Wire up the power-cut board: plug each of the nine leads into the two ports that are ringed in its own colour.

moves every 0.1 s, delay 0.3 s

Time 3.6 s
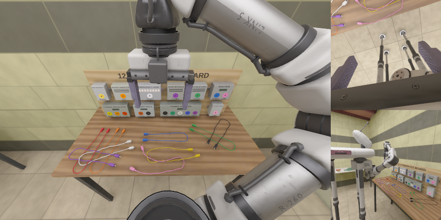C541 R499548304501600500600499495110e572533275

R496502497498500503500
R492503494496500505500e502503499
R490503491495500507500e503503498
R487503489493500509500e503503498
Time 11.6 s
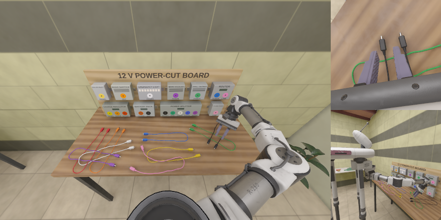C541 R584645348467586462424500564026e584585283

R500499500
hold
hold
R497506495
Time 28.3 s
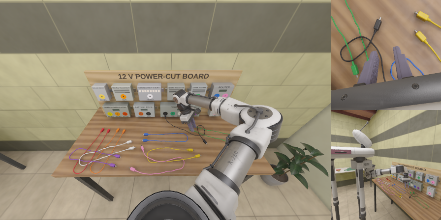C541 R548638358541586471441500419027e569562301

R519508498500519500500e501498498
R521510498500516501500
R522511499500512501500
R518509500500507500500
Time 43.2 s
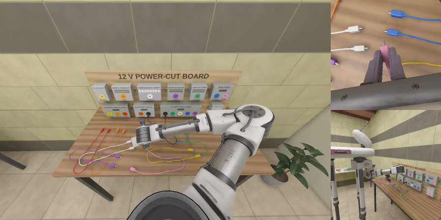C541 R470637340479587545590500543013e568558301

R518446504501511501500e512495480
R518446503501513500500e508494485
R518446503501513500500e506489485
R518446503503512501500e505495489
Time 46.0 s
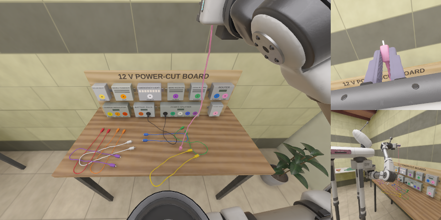C541 R534496333498492600600500502013e591568252

R512504499499501500500e501508497
R500500500
hold
hold
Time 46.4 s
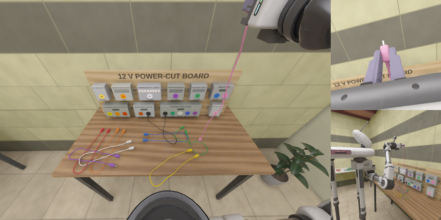C541 R548498332498492600600500502013e593578249

R521511500499500500500
R541521501498500500500
R551530502496500501500e499539488
R548533504494500501500e498534487
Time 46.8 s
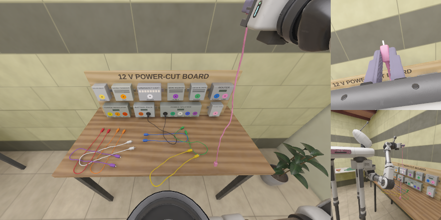C541 R551499332499493600600499501013e593580248

R544536505492500500500e497527489
R542539507489500499500e497522491
R540542509487500500500e497515493
R537545511485500500500e498510494
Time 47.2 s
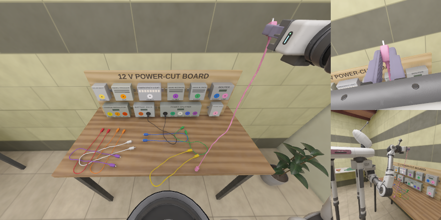C541 R571512333498501600600500502013e592595244

R531547514482501500500e500504495
R526549516481501500500e500499499
R521548518480500500500e501494501
R517547518480500500500
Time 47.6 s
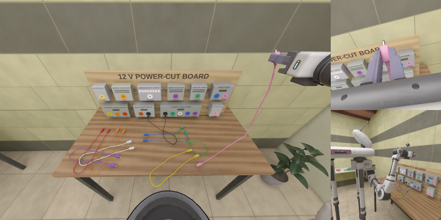C541 R586531338498521598600500502013e591600242

R512546519479500499500
R508546520480500499500
R506547521480500499500e501491513
R505549522480500500500e501490513
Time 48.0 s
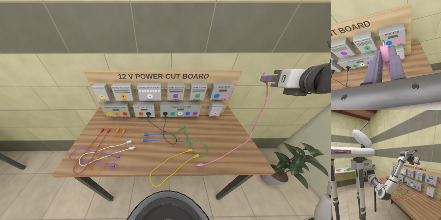C541 R593551345498548588600500502013e591597243

R503550523481500500500e500492517
R502552523482500500500e499497519
R501553523484500499500e498501519
R501553522487501499500e497506519
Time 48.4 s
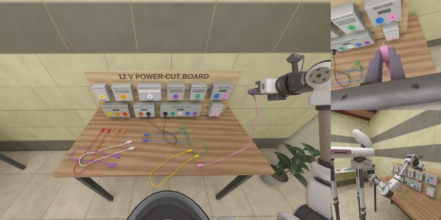C541 R596571354498571571600500502013e592594250

R500552521490501500500e496511516
R501552520493500500500e495517513
R501552521e494522510
R502552521499500500500e493525507
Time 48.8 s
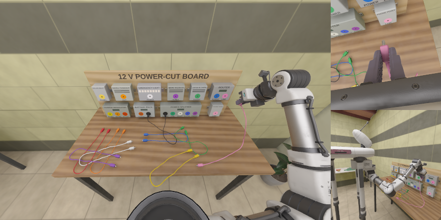C541 R596593364499583555600500501013e591596257

R502552521e492525507
R502552521e492523508
R502552522e491522509
R502551523e490520512
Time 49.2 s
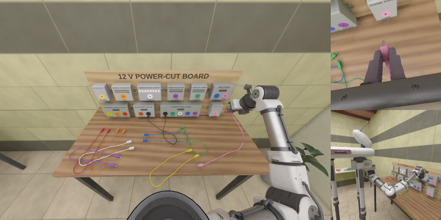C541 R597615372499585553600500502013e588606261

R503549526e489517516
R502546528e489513520
R502535529
R501523527
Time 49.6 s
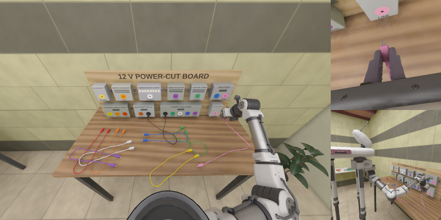C541 R597636382498585553600501502013e584614267

R500510521
R500502514
R501499507
hold
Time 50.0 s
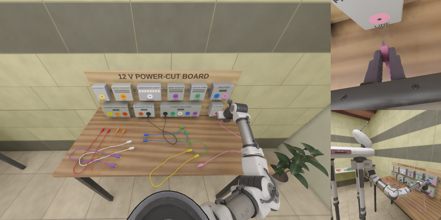C541 R598647393498585553600501502013e580615276

hold
R499499500
hold
hold
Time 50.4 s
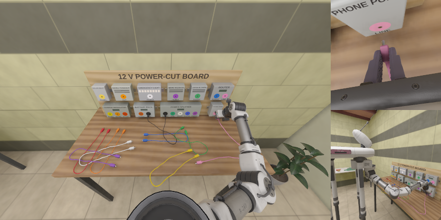C541 R598647395499585553600500502013e579615277

R500499504
R500498508
R499498510499500499500
R500498509
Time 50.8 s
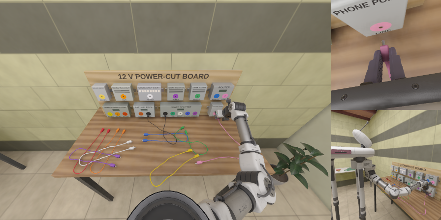C541 R598647395499585553600500502013e579615278

R500499509
R501499508
R499500509
R500500508
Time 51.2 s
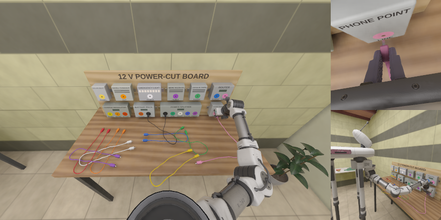C541 R598646399499585552600500502013e578612282

R499500509
R499500510
R499500510
R499500508
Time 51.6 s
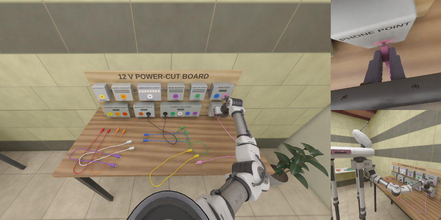C541 R598646402499586551600500502013e577611286

R499500508502500500500
hold
hold
R499500505
